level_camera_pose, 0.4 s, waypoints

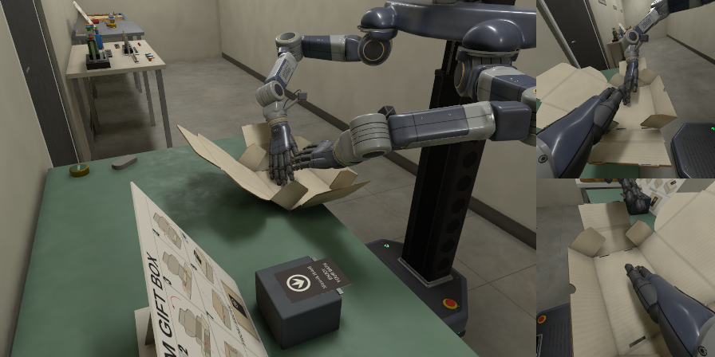R 86 525 1049, 51 86 2, -28 19 -94, 29, tips 56 104 75, 27 143 97, 4 153 102, -17 144 98, -40 124 84. L 151 432 810, 21 90 38, 71 12 -69, 30, tips 56 -104 74, 27 -143 96, 5 -154 102, -18 -145 97, -40 -123 85. Base. Camera 1328, -1 48 88, 100 2 0
R522631512551586502472519406029t500500500i500500500m500500500r500500500l500500500 L538608453521590538571512431030t500500500i500500500m500500500r500500500l500500500 B500500500

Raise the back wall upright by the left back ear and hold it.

R522634514556583508472527408030r487478516 L526613461532578554577512437029
